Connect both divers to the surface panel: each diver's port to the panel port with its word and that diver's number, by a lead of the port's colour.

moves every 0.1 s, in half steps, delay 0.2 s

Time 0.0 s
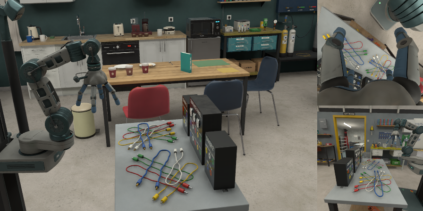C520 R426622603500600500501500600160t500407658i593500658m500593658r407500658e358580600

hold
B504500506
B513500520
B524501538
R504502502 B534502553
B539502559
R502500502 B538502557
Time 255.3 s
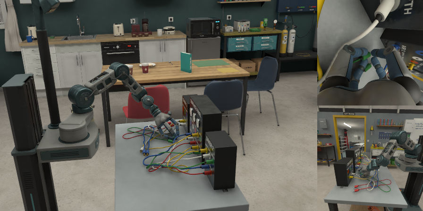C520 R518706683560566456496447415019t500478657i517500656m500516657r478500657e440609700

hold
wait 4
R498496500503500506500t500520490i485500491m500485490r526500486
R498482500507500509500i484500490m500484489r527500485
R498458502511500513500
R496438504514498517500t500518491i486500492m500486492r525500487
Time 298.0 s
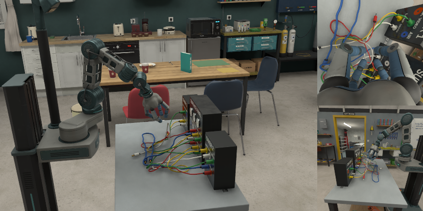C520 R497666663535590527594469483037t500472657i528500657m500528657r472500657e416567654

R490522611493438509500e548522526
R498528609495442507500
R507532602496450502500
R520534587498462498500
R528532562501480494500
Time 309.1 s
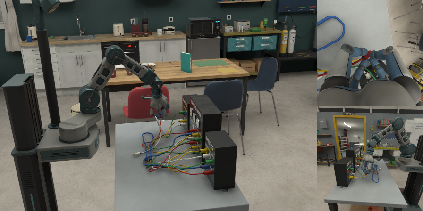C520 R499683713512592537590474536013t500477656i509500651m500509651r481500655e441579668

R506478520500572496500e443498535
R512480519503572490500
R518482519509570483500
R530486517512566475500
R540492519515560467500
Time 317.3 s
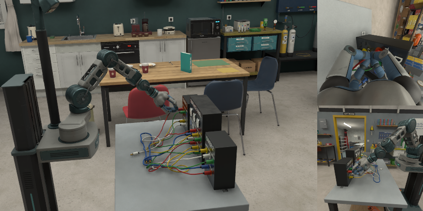C520 R521679723575566510556446436001t500489650i506500657m500509655r489500651e427588691

R535500483502472496500
R529504485502480496500
R525508488500496498500
R529510491498518498500
R534510495500536498500
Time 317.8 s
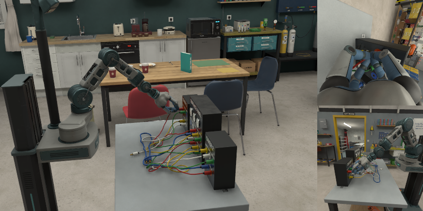C520 R522678723573565523564447445001t500490649i506500657m500509655r489500651e430585686

R536504497500546498500
R534500497500544498500
R530498495500530498500
R525496490502510498500
R531496483502488498500
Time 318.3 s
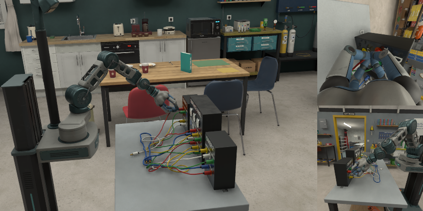C520 R522679724576565502548446431001t500490649i506500657m500509655r489500651e427591695

R534498481502472496500
R535500483500478496500
R531500487
R529502491
hold
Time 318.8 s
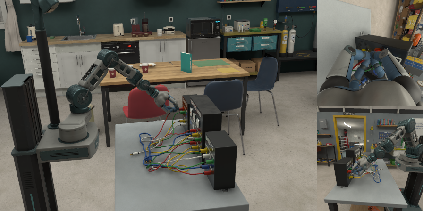C520 R522678723575565511556446437001t500490649i506500657m500509655r489500651e428588691

hold
R518500496t500512493i460500464m500462468r528500478
R506500499t500501500i481500484m500482486r513500492
R500500498t500487506i510500497m500508499r491500503
R496498496t500482508i521500500m500518502r483500506
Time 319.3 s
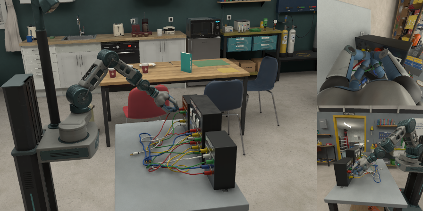C520 R522678724576565510555446436001t500490649i506500657m500509656r489500651e428588691

R489492493t500480509i522500501m500519503r481500506
R480484496500500502500i515500503m500513503
R467472491497500514500t500497501r495500502
R456470482495502531500t500502499r500500501
R446468455494508543500r502500500
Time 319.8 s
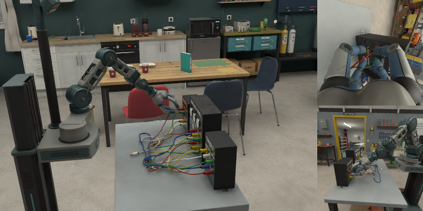C520 R520677722576565510554446436038t500470658i527500657m500527657r472500657e425586691

R437470425494518549500
R441478405498532544500
R447488398501544538500
R453498396503556530500
R457504395504560522500e492494479
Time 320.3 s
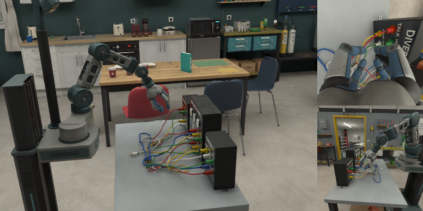C520 R503670706548588498560466427037t500472657i528500658m500528658r472500658e418576681

R460508393501564516500
R463512395499564514500
R467516397497566508500
R469518398494566505500
R467520401492566501500
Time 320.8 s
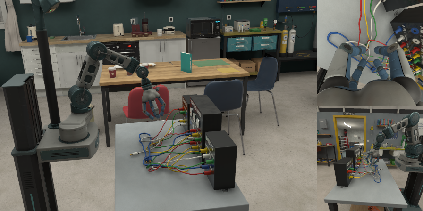C520 R492671678526595480517475405037t500472657i528500658m500528658r472500658e416573674

R469524400488564497500
R471528400485562493500
R473532400483562491500
R475538400479558488500
R475544402477554488500
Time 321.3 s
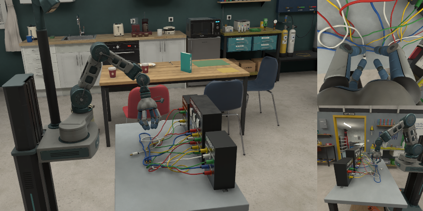C520 R483678651511591461460468414037t500472657i528500658m500528658r472500658e420574671

R478548412475542488500e550540502
R481552425473530492500
R488550451476516496500
R494544472480506500500
R497528488488500501500
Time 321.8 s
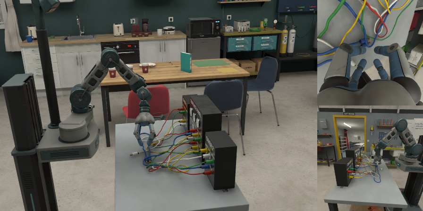C520 R476690627499580440428458445037t500472657i528500658m500528658r472500658e434583671

R500514496
hold
hold
hold
hold
R514496497508498501500t500504500i494500500m500495500r506500500
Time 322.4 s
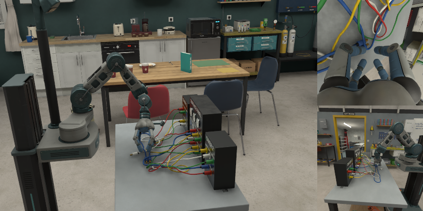C520 R476695625498576435427454449037t500472657i528500658m500528658r472500658e440589673

R530494493518498500500
R535494491530498501500t500504501i494500500m500495500r506500500
R533496489542496502500t500501500i497500499m500498499r502500499
R529498489548494502500t500505498i491500496m500491496r509500496
R525500490550494500500t500501499i498500499m500499499r502500499
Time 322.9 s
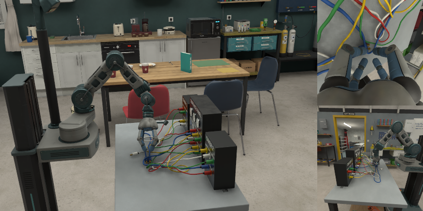C520 R482694624498585447429462441028t500476658i523500658m500523658r477500658e440586667

R523502492550494500500t500507497i490500496m500491496r510500496
R523508492548494500500t500511495i484500492m500484492r516500492
R525522490542496500500t500516492i477500487m500477487r523500487
R523534492534496499500t500511494i483500490m500483490r517500490
R516538495522498498500t500492505i512500506m500510506r488500506
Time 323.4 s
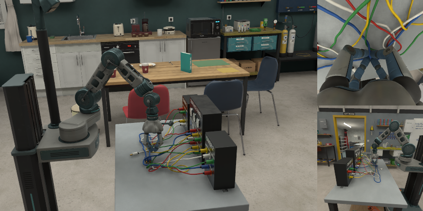C520 R489696623499599487433490427007t500485653i510500652m500512652r490500652e441580650

R506536499i513500506m500511506r487500506
R500526500i513500505
R500518500t500501502i500500502m500500502r500500502
R500510500t500504501r503500501
R500506500t500505500i495500500m500495500r504500500
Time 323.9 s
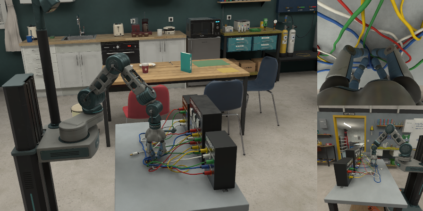C520 R491704622500600500433500425020t500480657i519500657m500520657r481500657e448584640

R500502500t500506500i495500500m500495500r505500500
Rt500506500i495500500m500495500r505500500
Rt500506500i495500500m500495500r505500500
Rt500506499i495500500m500494499r506500499
Rt500507499i495500500m500492499r507500499
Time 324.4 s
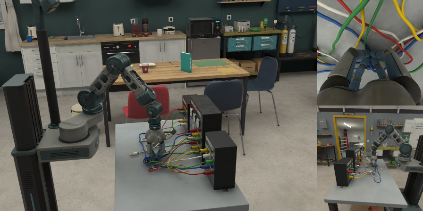C520 R491705622500600500433500425009t500487658i513500658m500515658r485500658e449584640

Rt500507499i494500500r503500499
Rt500508498i493500499m500496498
Rt500509498i492500498
Rt500506497i493500497m500493496r506500497
Rt500512493i484500491m500482491r516500492
Rt500519488i474500483m500472484r526500485
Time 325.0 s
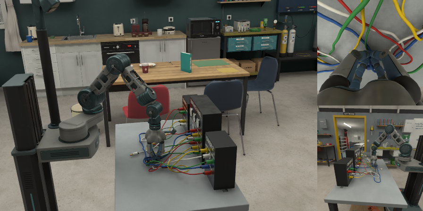C520 R491705622500600500433500425005t500490660i511500660m500515660r485500659e449584640

Rt500524485i468500478m500466479r532500480
hold
hold
Rt500515490i478500485m500475485r523500485
Rt500500495i496500493m500493493r507500493
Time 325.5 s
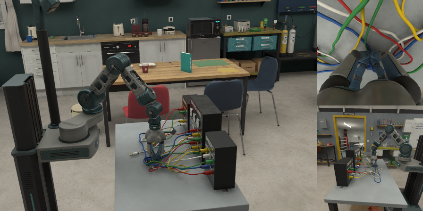C520 R491705622500600500433500425002t500492659i509500659m500513659r487500659e449584640

Rt500488498i510500498m500507498r493500498
Rt500486499i512500499m500510498r491500498
Rt500486501i511500501m500510499r491500500
Rt500493501m500506500r492500500
Rt500496500m500502500r496500500
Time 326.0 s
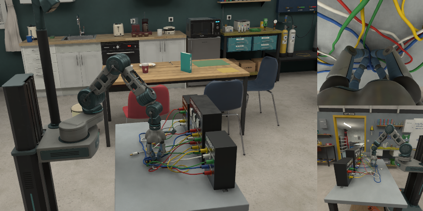C520 R491705622500600500433500425015t500483657i515500657m500517657r483500657e449584640

Rt500498500r500500501
Rt500499501r502500501
hold
hold
hold
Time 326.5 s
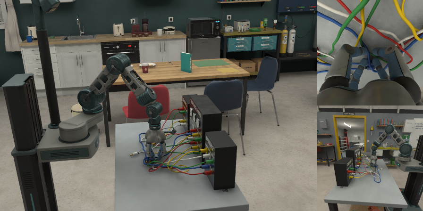C520 R491705622500600500433500425027t500476657i522500658m500523657r477500658e449585640

R502502500t500500501
R502504500m500499500
R504508500t500501500
R504512500e504512500
R502514500
R500510500t500505500i495500500m500496501r506500500
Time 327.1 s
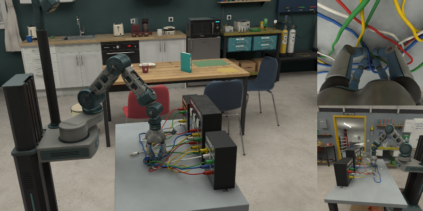C520 R492706622500600500433500425026t500477658i522500658m500522657r478500658e449585640

R498510500i494500500
Rt500501500m500498500r506500500
R494512499t500500499i494500499m500500499r507500499
R492512499i494500500r507500499
Rr507500499
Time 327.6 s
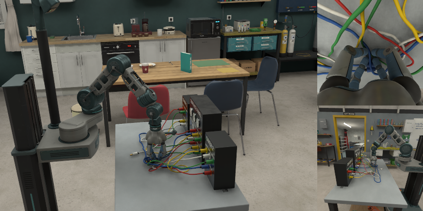C520 R492707623501600500433501425024t500479659i517500658m500522659r482500658e449586640

R492510501i494500499r507500499
R490510501t500501500i493500499r507500499
Ri492500499r503500499
R490510501i494500499
Rt500507497i487500493m500491497r514500493
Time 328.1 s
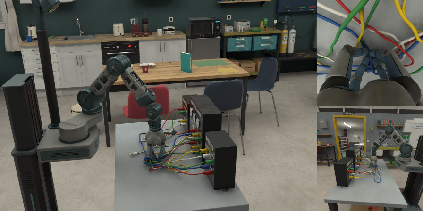C520 R492707622501600500433501425025t500478658i514500659m500522657r486500659e449586640

Rt500514494i478500486m500482491r524500486
Rt500519490i470500479m500474485r532500479
Ri471500480
Rt500510494m500476487
Rt500508496
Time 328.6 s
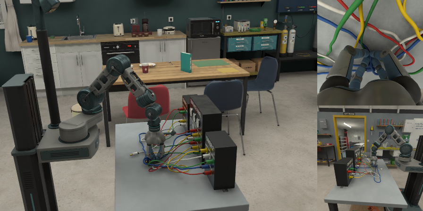C520 R491708622501600500433501426013t500487654i512500659m500519656r488500658e449586640

R498504502
R500496498
R501486492500498502500
R506476477500490500500
R511472465500482500500t500507496i470500480r530500481
R514482457500474500500
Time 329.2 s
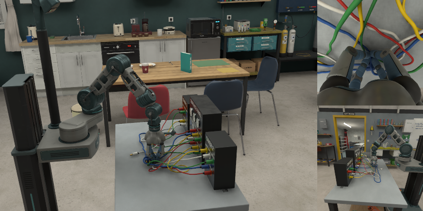C520 R491706622500600500434500425008t500490653i512500659m500517655r489500658e448585640

R514492455500470502500
R514502453500470502500
R512510451500474500500
R506516453498486500500
R500516456
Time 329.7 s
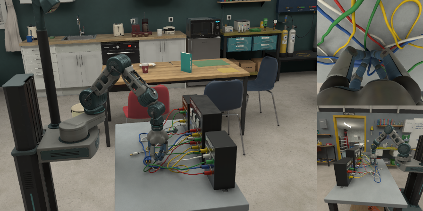C520 R495702613500600501453501411008t500489653i512500659m500517655r489500658e450585635

R495512460496502502500t500503498i478500485m500485491r521500486
Rt500492503i498500494m500499498r501500495
Rt500484505i513500498m500510502r485500499
Rt500483506i517500499m500512502r482500499
Rt500482507i520500502m500513503r481500500
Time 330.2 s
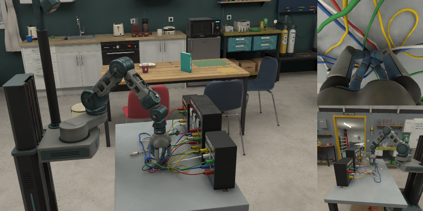C520 R498705609501600502463503407009t500488652i512500658m500517655r489500658e453587631

Rt500479508i515500501m500506501r480500501
R487504471t500475509i510500500r478500501
Rt500472510i507500500m500499500r476500502
R487504471t500468512r473500503
Rt500465513i502500501r471500504
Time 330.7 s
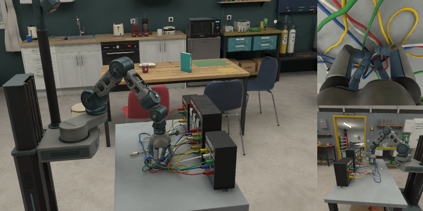C520 R498705609501600502462503407023t500487650i530500657m500529658r484500654e453587631

R487504471t500481510i497500499m500494498r491500503
R487502471t500492506i486500496m500485494r504500499
Rt500498503i478500491m500477489r513500494
R487502471t500498503i484500494m500484493r510500495
R488500473t500496504i495500499m500495498r505500497
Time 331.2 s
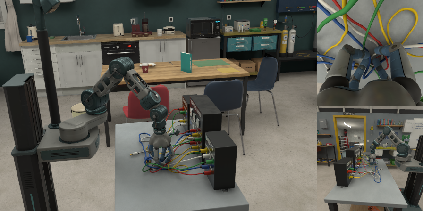C520 R498704609501600502462502407015t500486650i526500655m500520655r486500654e453587631

R488496473t500495504i506500503m500499500r501500499
R486480475t500494505i509500505m500501501r499500500
R482464478494506503500t500493505i508500504m500502501r498500500
R467452491486510501500t500492506i506500503m500503502r497500501
R452450506476516500500i504500502r496500501
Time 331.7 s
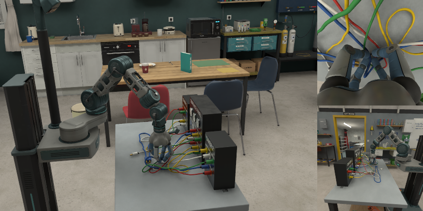C520 R497701609501600502462502408012t500486651i521500654m500517654r486500655e452586632

R443462519462522499500m500503502
R444482527451526496500i502500501
R452496543445526493500
R452504545445524491500i502500501e476520593
R454508542451520488500e486528586
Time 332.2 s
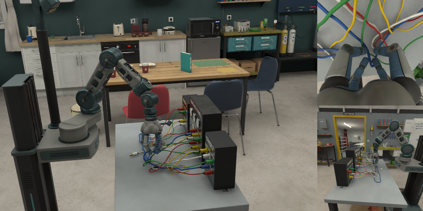C520 R486692613502596473447478418025t500476657i526500656m500520656r482500657e439578647

R458512542459516488500t500495501m500507501r490500501e493532577
R465514535471512493500e493526559
R470514527486506497500
R481508514494502499500t500498500
R490504505
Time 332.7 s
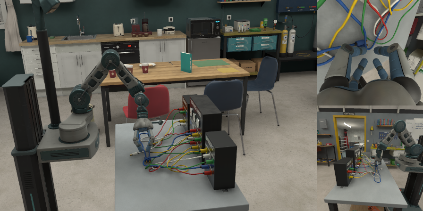C520 R475694623503581441433458439034t500473658i527500657m500526657r474500657e435584667

hold
hold
hold
R520500494504500502500
R539502486506498501500
R551512481510498501500
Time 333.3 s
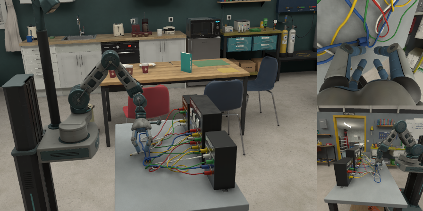C520 R473695624504580440433457440036t500472658i527500657m500528658r472500657e434585670

R549520482510496501500
R535526487
R519528490504498500500
R507522489
R501514486
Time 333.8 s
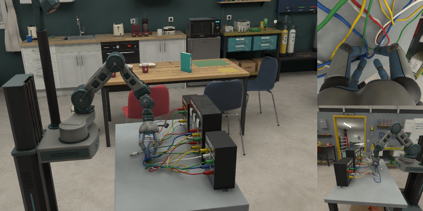C520 R484699620503584445434460436036t500472658i527500657m500528658r472500657e442588665

R501510488
R499512494498500498500
R498514504492500499500
R495516512484500499500
R496516518478500498500r496500502
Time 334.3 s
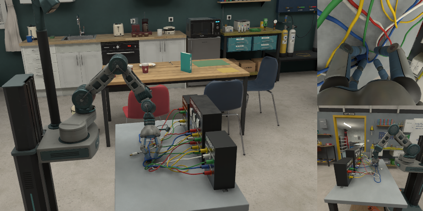C520 R485703618504584446434461435037t500472658i527500657m500528658r474500657e445590663

R496514520474500498500r492500503
R495512516476500498500r489500504
R497506508480500498500r494500502
R496506504488500499500t500498501
Rr494500502
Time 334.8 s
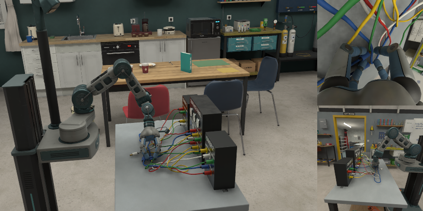C520 R485705621505572431433451444035t500474657i527500657m500528658r474500657e449599673

Rt500497501
Rr493500502
hold
Rt500496501
R498506502500498500500t500503501i495500500m500494500r502500502
R500506504498494500500t500510501i489500500m500488500r510500501
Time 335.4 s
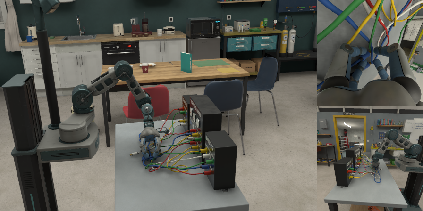C520 R484705621506568427433449446035t500474657i527500657m500528658r474500657e449602676

R501508508496492500500t500511501
R503508506496494500500t500506497i491500496m500491496r509500496
R500510504t500514493i481500491m500482491r521500490
R500512502t500520490i475500487m500476487r529500485
Rm500479489r528500486
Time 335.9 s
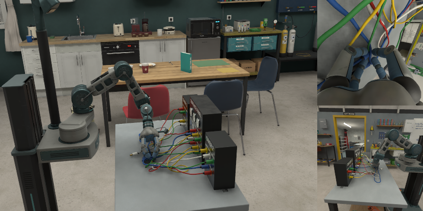C520 R485706622508567426435447445019t500478659i519500657m500516657r478500659e449602677

Ri483500491
Rm500485491
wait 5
Rt500517491i487500492m500487492r525500487
R500508502t500511495i495500498m500496498r516500493
R500506504t500504498i505500502m500506502r505500498
R499502508t500501499i509500503m500510503r501500499
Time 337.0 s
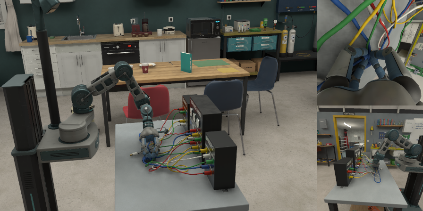C520 R485706622509567426435447445012t500479658i511500654m500510654r479500658e449603677

R497502514i510500504m500511504
R496502520t500503498i510500503m500511503
R494502527i507500502m500506502r503500498
R495502529t500504498m500501500r504500498
R495502529t500505499i499500500
